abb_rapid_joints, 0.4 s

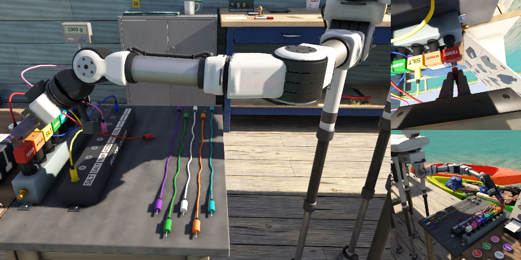R joints -43 91 89 73 -79 -40 -16, 1024 9 166, 74 -27 -61, 34 94 0, 12. Torso joints 628. Base. Camera 862 699 479, -26 -85 -46, -95 30 -1
MoveAbsJ [-42.7,91.0,89.2,72.5,-78.6,-39.7,-15.6], vmax, fine, tool0;
g_MoveTo 12.2;
Set_torso [628.1];
Set_base [0.0,0.0,0.0];

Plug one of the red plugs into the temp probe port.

MoveAbsJ [-42.7,90.7,91.1,72.4,-78.5,-37.9,-16.2], vmax, fine, tool0;
g_MoveTo 0.0;
Set_base [0.1,0.0,0.0];
